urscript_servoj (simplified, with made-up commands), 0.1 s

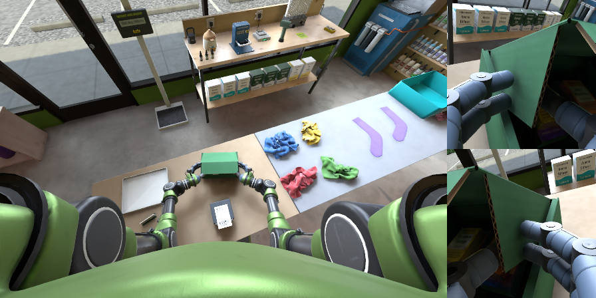R joints 6 -7 62 96 -72 -15, 493 -88 905, 85 43 -29, 39 -90 -19, 0, tips 0 -9 146, 12 7 146, -12 7 145. L joints 16 -8 63 92 -78 -15, 487 136 905, 87 -39 -29, -34 -92 20, 17, tips 0 18 146, 12 -15 146, -12 -16 146. Torso joints 817. Base. Head 0 60. Camera 98 0 1806, 50 0 -87, 0 -100 0
right: servoj([0.1091, -0.1249, 1.0894, 1.6688, -1.2612, -0.2642])
right: rq_move(255)
right: set_thumb([0.000, -0.009, 0.146])
right: set_index([0.012, 0.007, 0.146])
right: set_middle([-0.012, 0.007, 0.145])
left: servoj([0.2806, -0.1355, 1.0942, 1.6044, -1.3682, -0.2583])
left: rq_move(221)
left: set_thumb([0.000, 0.018, 0.146])
left: set_index([0.012, -0.015, 0.146])
left: set_middle([-0.012, -0.016, 0.146])
set_torso([0.817])
set_base([0.000, 0.000, 0.0000])
set_head([0.0016, 1.0508])

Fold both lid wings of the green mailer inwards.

right: servoj([0.1104, -0.1221, 1.0833, 1.6687, -1.2677, -0.2676])
right: set_thumb([0.000, 0.007, 0.137])
right: set_index([0.012, -0.004, 0.141])
right: set_middle([-0.012, -0.004, 0.141])
left: servoj([0.2802, -0.1339, 1.0924, 1.6049, -1.3685, -0.2594])
left: rq_move(188)
left: set_thumb([0.000, 0.024, 0.146])
left: set_index([0.012, -0.023, 0.146])
left: set_middle([-0.012, -0.030, 0.147])
set_base([0.000, 0.000, 0.0001])
